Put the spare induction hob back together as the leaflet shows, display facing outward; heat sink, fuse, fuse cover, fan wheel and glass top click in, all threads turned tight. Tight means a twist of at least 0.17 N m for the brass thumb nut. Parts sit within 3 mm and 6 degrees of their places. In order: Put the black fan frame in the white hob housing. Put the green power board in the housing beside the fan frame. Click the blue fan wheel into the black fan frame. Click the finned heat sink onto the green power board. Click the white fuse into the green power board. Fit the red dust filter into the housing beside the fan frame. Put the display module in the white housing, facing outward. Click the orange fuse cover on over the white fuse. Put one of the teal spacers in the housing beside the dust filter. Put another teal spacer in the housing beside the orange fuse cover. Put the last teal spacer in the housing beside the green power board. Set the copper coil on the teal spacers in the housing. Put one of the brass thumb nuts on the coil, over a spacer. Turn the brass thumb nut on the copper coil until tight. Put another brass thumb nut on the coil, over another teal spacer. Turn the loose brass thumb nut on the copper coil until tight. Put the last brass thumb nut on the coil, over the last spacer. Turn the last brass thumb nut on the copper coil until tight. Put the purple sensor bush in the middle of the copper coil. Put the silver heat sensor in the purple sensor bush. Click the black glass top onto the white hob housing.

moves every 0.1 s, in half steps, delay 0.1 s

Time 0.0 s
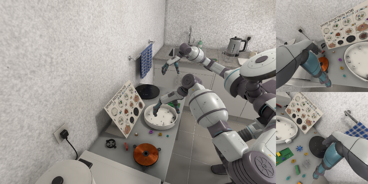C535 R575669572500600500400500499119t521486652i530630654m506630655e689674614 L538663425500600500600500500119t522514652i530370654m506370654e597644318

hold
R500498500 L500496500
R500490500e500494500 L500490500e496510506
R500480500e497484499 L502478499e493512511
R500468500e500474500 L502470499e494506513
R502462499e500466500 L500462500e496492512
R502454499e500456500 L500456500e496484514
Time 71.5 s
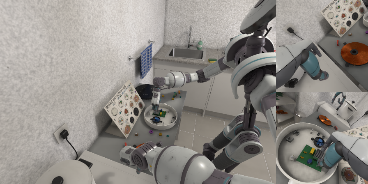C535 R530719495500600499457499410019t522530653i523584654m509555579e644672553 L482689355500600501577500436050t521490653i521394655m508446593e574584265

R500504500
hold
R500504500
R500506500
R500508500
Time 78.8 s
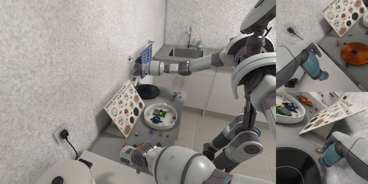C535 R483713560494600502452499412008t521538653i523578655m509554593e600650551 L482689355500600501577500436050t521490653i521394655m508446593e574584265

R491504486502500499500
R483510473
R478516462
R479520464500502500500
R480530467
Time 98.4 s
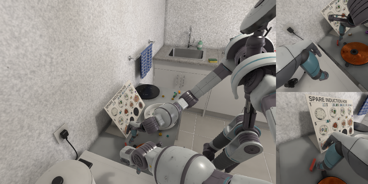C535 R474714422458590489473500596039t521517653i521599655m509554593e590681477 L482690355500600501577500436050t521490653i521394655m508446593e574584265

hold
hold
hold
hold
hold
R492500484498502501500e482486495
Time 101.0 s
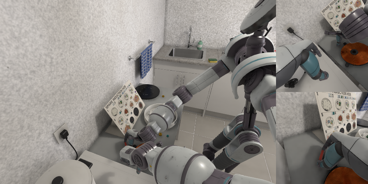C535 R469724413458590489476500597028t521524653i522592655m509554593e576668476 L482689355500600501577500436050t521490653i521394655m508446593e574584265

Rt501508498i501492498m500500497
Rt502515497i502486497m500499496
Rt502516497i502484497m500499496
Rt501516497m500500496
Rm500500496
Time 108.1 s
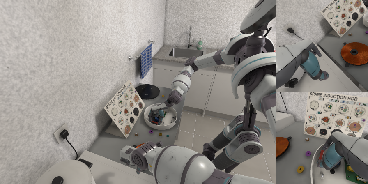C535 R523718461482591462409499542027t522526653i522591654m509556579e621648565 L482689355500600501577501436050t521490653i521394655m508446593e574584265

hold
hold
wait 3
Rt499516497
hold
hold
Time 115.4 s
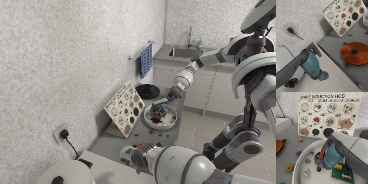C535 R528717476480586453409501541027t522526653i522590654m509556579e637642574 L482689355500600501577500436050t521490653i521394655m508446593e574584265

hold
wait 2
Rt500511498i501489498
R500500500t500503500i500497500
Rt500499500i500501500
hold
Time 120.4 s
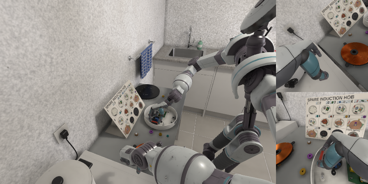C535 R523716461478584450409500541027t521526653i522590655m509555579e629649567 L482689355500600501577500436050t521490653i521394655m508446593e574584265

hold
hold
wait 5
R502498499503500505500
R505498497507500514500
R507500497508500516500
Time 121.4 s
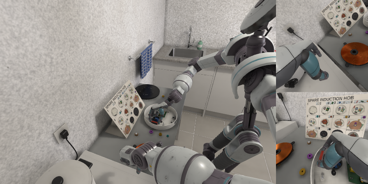C535 R523716461476584451409497541027t521526653i522590655m509555579e630650567 L481689355500600501577500436050t521490653i521394655m508446593e574584265

R505502497
R500504500e502502499
R500506500e497500499
R499506498e499502498
R500506500e501502497
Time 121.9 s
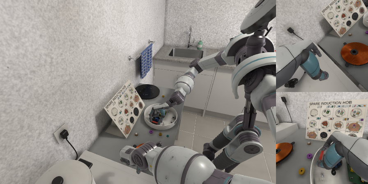C535 R523717461471583453409491541027t521526653i522590655m509555579e632653566 L482689355500600501577500436050t521490653i521394655m508446593e574584265

R500500500
R500502500
hold
hold
hold
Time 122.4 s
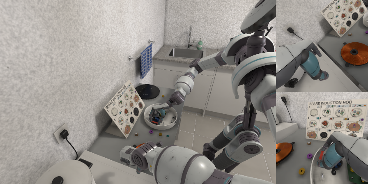C535 R523717461471583453409491540027t522526653i522590655m509555579e632653566 L482689355500600501577500436050t521490653i521394655m508446593e574584265

L500500500
hold
R498502501496500502500
R499502503493500503500
R499502503493500503500
R501500502495498503500
hold
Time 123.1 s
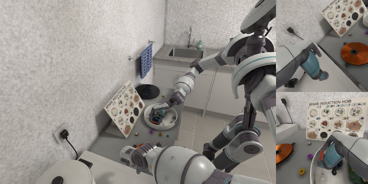C535 R523717461470581450409491541027t521526653i522590655m509555579e634653566 L482689355500600501577500436050t521490653i521394655m508446593e574584265

R501500502498500501500
hold
hold
hold
R500500500
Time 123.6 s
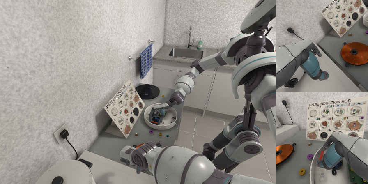C535 R523717461469580449409491540027t521526653i522590655m509555579e635653566 L482689355500600501577501436050t521490653i521394655m508446593e574584265

hold
hold
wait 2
R499500498500502500500
R499502498
hold
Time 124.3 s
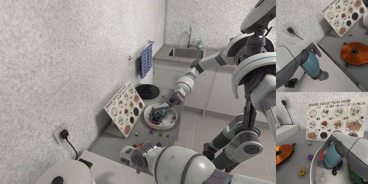C535 R523717461469580449409491541027t521526653i522590655m509555579e635654566 L482689355500600501577500436050t521490653i521394655m508446593e574584265

R500502500
R502502499
R503504501
hold
R502502499502500499500
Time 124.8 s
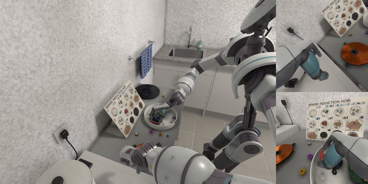C535 R523718461469580449409491541027t521526653i522590655m509555579e635654566 L482689355500600501577501436050t521490653i521394655m508446593e574584265

hold
hold
hold
hold
hold
R500502500
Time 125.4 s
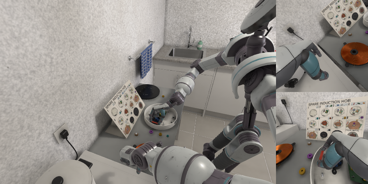C535 R524718461469581450409491541027t521526653i522590655m509555579e635654566 L482689355500600501577500436050t521490653i521394655m508446593e574584265

R499504498501500497500
hold
R498506501500500496500
R496508502498500492500
R500500500500500500500
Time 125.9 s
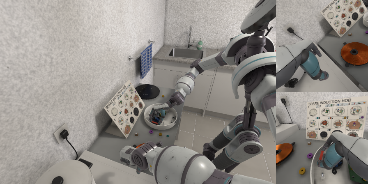C535 R523718461470581450409492541027t521526653i522590655m509555579e634654566 L482689355500600501577501436050t521490653i521394655m508446593e574584265

hold
hold
hold
hold
hold
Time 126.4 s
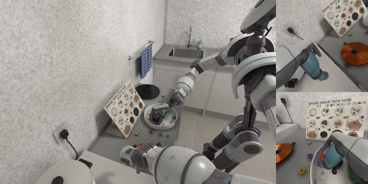C535 R523718461470581450409492541027t521525653i522590655m509555579e634654566 L482689355500600501577501436050t521490653i521394655m508446593e574584265

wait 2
R501500502
hold
R500502500
hold
R500504500
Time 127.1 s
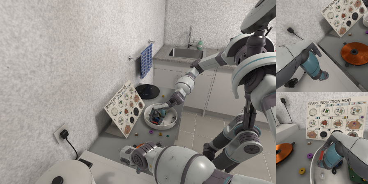C535 R524718461470581450409492541027t521525653i522590655m509555579e635654566 L482689355500600501577501436050t521490653i521394655m508446593e574584265

R498504501500500496500
R498504501499502494500
R496504500498500492500
R496508502498500490500
R495506503498500492500
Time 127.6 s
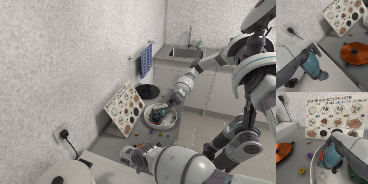C535 R523719461473582450409495542027t521525653i522590655m509555579e633653566 L482689355500600501577500436050t521490653i521394655m508446593e574584265

R498508501
R500506500
R500506500
R500508500
R500508500
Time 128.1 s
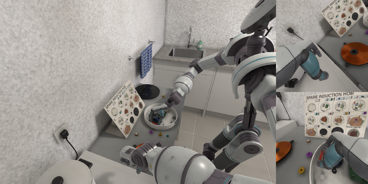C535 R523721461476583449409499542027t521525653i522590655m509555579e632653566 L482689355500600501577501436050t521490653i521394655m508446593e574584265

R500500500
hold
hold
hold
hold
hold
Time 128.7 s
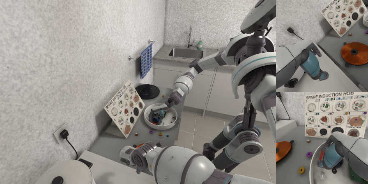C535 R523721461476583449409499542027t522525653i522590655m509555579e632653566 L482689355500600501577500436050t521490653i521394655m508446593e574584265

R500500500t501511498i502489498
R500498500t500502500i500498500
Rt500499500i500501500
hold
Rt500499500
Ri500501500
R500498500t500496500i499504500
R500494500t500495500i499507500m500499506
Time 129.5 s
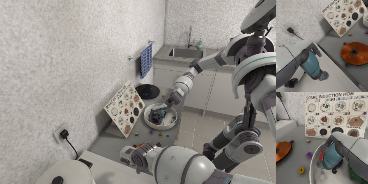C535 R523720461476583449409499542031t521522653i522592655m509555579e632653566 L482689355500600501577501436050t521490653i521394655m508446593e574584265

R500484500t500496500i500504500m500498509
R500474500t500499500m500499509
R500460500m500500507
R498452501e493476512
R498458501m500501503e490476511
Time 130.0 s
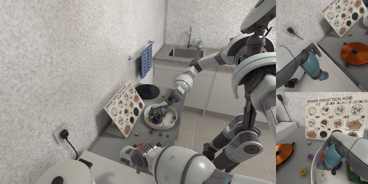C535 R523714461476583449409499542036t521519653i521597655m509554591e632651567 L482689355500600501577501436050t521490653i521394655m508446593e574584265

R500470500
R502488499
hold
hold
hold
R507498519502494499500t500497500i500503500
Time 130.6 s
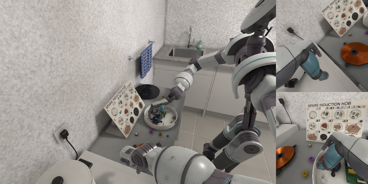C535 R523709461476583449409499542037t521519653i521597655m509555593e630648569 L482689355500600501577500436050t521490653i521394655m508446593e574584265

R517496541504486498500t500493500i500507500
R529494571505478497500e540430552
R539494588507472497500e548408559
R545494600507468497500e555394560
R546492602508464498500e551390553
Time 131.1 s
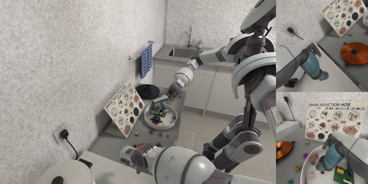C535 R529708473484585450404499529046t521512653i521604655m509555593e637636577 L482689355500600501577500436050t521490653i521394655m508446593e574584265

R547496601510464498500
R548494599510464498500e543402535
R543494588507468497500e541418525
R541496578508472498500e534434517
R537496569506474499500e526440514
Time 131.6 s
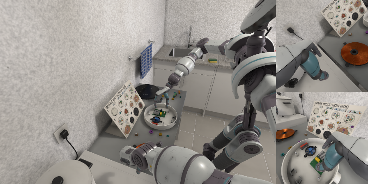C535 R541707498499589455400499499047t521512653i521604655m509555593e650612588 L482689355500600501577501436050t521490653i521394655m508446593e574584265

R535498565506474499500e517440512
R531498563506476499500e515448508
R533498562509476500500e531474505
R539500568509472500500e556506502
R546500571509470500500e566522500
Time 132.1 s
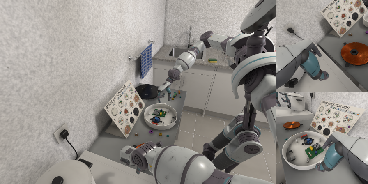C535 R551706515508592462403499477047t521512653i521604655m509555593e657599590 L481689355500600501577501436050t521490653i521394655m508446593e574584265

R552500582507468501500
R555504589508466503500
R555506594508464503500
R557508593510464502500
R558512595510464502500
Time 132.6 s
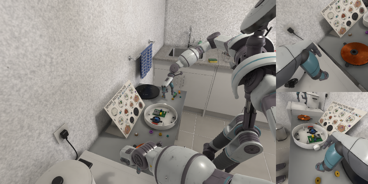C535 R564707536515595472413499450047t521512653i521604655m509555593e673602590 L482689355500600501577501436050t521490653i521394655m508446593e574584265

R556514595509464505500e522492499
R550514589508466503500e513492499
R546514580508470503500e508496498
R533512562505476502500
R524512542503484501500
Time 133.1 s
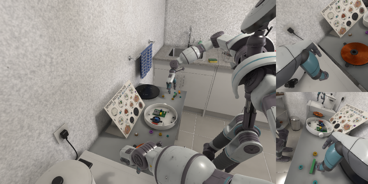C535 R577709557516597483430499428047t521512653i521604655m509555593e680600589 L482689355500600501577501436050t521490653i521394655m508446593e574584265

R513506523502492499500
hold
hold
hold
hold
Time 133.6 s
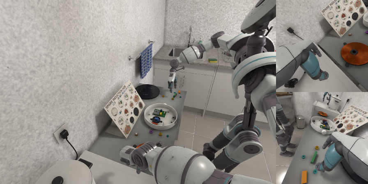C535 R581711565517598486438500422047t521512653i521604655m509555593e680601589 L482689355500600501577501436050t521490653i521394655m508446593e574584265

hold
hold
R511504486
R521510475
R525522473
R520532482
